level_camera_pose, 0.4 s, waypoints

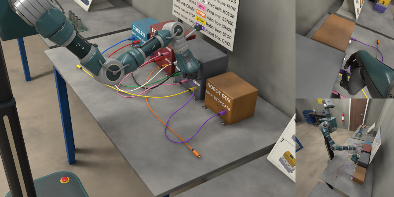R 191 874 1435, 17 91 37, 43 27 -86, 4, tips 15 34 105, 18 60 108, 7 46 62, -11 44 55, -22 42 50. Base. Camera 989, 0 57 82, 100 0 0
R548718609517591537543527414004t500500500i500500500m500500500r500500500l500500500 B500500500

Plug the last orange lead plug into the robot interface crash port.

R544716585530592525515521403011t500494501i499506500m500498508r500497506l500497506
